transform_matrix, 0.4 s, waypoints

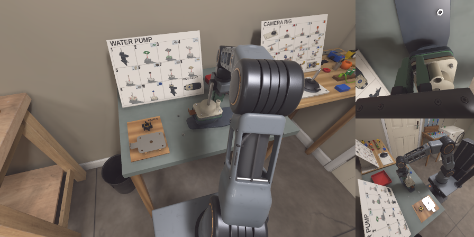R 506 -154 99, -2 3 -100, -100 -2 2, 9. Base. Head -14 49. Camera 15 147 590, 64 -16 -75, -25 -97 0
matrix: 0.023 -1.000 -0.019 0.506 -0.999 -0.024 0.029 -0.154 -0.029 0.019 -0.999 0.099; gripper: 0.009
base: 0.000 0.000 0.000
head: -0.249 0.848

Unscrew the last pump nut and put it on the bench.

matrix: 0.332 -0.943 -0.019 0.512 -0.943 -0.333 0.030 -0.154 -0.035 0.008 -0.999 0.098; gripper: 0.000
